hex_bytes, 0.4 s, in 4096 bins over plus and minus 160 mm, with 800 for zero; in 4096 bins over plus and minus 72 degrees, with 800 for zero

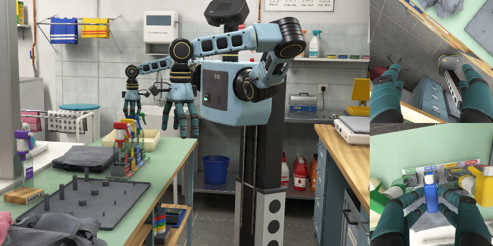R -249 354 2291, 0 100 0, -28 0 -96, 19, tips 17 -18 131, 19 17 131, -19 20 131, -19 -15 130. L -10 236 1312, 0 100 0, -43 0 90, 112, tips 19 66 131, 19 -66 131, -19 -66 131, -19 66 131. Base. Camera 599, 0 16 99, 100 -2 0

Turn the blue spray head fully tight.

7CE6506BA80380164981080A6CE8108009508178009458178006A58178007FF800800800800000800800800800800800800800800800800800800800800
